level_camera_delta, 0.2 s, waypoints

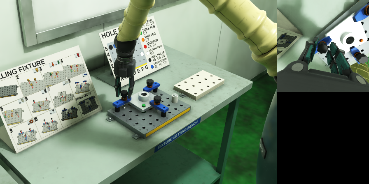R -35 804 1303, 0 100 0, 98 0 -18, 38. Camera 913, 2 53 85, 100 -3 0

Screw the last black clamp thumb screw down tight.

R501499500500448500500
